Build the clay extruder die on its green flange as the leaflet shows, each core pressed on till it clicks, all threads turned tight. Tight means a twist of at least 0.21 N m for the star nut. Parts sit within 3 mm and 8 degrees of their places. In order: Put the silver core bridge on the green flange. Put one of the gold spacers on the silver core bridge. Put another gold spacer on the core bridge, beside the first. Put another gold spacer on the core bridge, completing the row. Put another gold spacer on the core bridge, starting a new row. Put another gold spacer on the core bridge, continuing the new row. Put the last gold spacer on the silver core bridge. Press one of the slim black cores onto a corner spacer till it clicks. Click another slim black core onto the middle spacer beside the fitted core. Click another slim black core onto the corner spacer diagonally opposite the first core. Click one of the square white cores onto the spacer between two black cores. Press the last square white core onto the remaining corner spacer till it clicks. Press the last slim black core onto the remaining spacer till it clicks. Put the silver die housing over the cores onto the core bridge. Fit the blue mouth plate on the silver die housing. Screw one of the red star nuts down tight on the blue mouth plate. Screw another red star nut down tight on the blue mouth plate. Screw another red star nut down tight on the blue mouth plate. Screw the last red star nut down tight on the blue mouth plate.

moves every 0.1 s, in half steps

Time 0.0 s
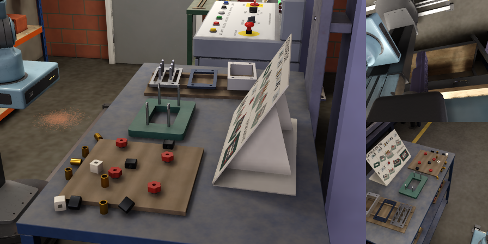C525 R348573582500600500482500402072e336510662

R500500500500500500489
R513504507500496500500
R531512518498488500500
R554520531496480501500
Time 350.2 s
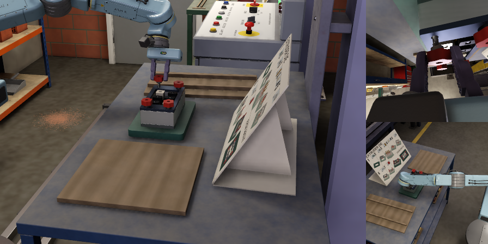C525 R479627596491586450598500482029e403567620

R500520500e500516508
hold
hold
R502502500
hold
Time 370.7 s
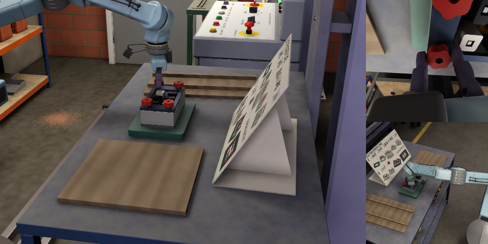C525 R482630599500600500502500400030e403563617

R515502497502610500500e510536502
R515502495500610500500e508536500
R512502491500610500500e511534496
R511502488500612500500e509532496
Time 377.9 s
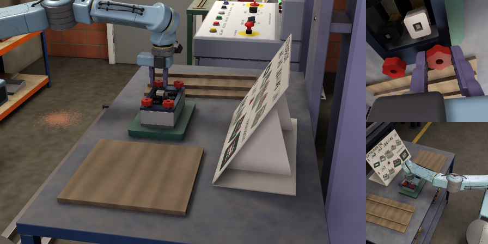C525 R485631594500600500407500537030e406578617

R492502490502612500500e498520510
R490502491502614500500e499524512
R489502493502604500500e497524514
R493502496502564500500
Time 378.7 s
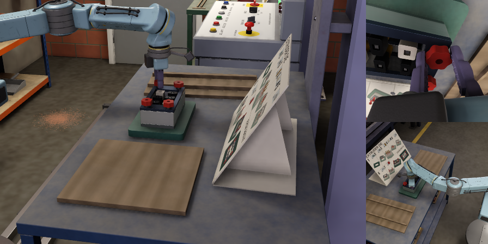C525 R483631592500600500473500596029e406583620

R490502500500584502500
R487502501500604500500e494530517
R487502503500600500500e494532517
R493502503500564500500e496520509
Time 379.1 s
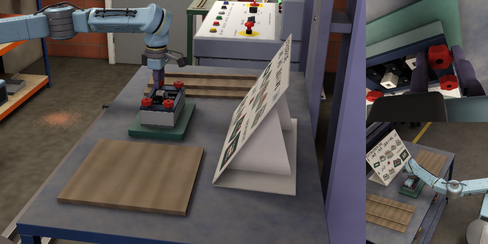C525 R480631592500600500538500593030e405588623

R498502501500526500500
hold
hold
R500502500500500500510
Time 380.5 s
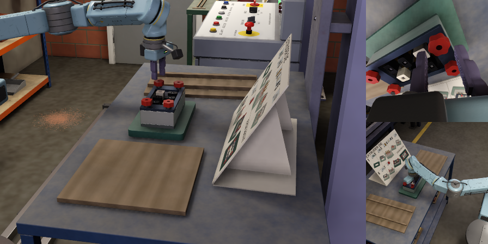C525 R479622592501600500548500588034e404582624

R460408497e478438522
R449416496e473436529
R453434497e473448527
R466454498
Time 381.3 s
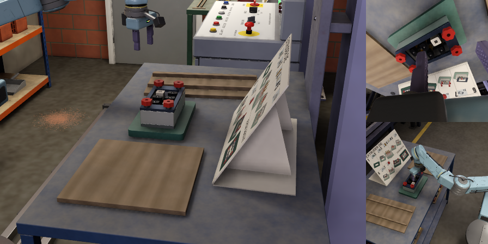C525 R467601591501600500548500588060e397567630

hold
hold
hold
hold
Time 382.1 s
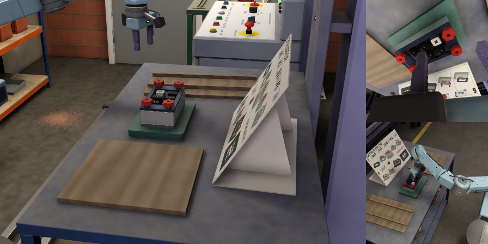C525 R467601591500600500548500588060e397567630

done
